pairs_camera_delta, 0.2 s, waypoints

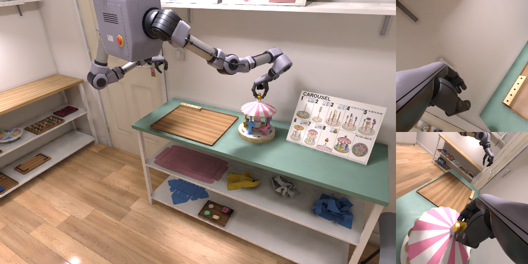R 353 -206 1521, 4 85 52, -86 -24 45, 20, tips 15 30 123, 22 66 125, 5 64 124, -11 40 63, -27 38 56. L -239 -425 1823, 21 61 77, -74 61 -28, 25, tips 15 -27 124, 22 -67 125, 5 -67 125, -11 -40 66, -27 -37 59. Base. Camera 885, -4 -85 -52

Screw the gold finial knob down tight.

R: position x=+0 y=+0 z=+0 rotation rx=-0.5 ry=+0.5 rz=+0.2 grip=-15 thumb thumb_x=+2 thumb_y=+13 thumb_z=-3 index index_x=-1 index_y=-9 index_z=-2 middle middle_x=+0 middle_y=-5 middle_z=-1 ring ring_x=+0 ring_y=+0 ring_z=-2 little little_x=+0 little_y=+0 little_z=-2 | L: position x=+0 y=+0 z=+0 grip=-1 thumb thumb_x=+0 thumb_y=+1 thumb_z=+0 index index_x=+0 index_y=+0 index_z=+0 middle middle_x=+0 middle_y=-1 middle_z=+0 ring ring_x=+0 ring_y=+0 ring_z=+0 little little_x=+0 little_y=+0 little_z=+0 | base forward=+0 left=+0 turn_left=+0.0
